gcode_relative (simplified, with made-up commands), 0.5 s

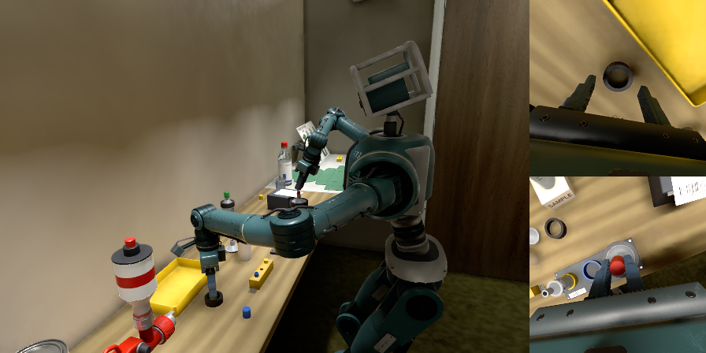R 358 -171 191, 38 -11 -92, -26 -97 0, 21. L 493 366 56, 0 0 -100, 50 -87 0, 66. Base. Camera 66 1090 606, 32 -91 -28, -95 -32 -5

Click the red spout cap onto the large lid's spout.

T1 G91 G1 X-0.1 Y0.0 Z-4.0 A0.0 B0.0 C0.0 S9.9
T2 G91 G1 X-0.5 Y0.6 Z-4.5
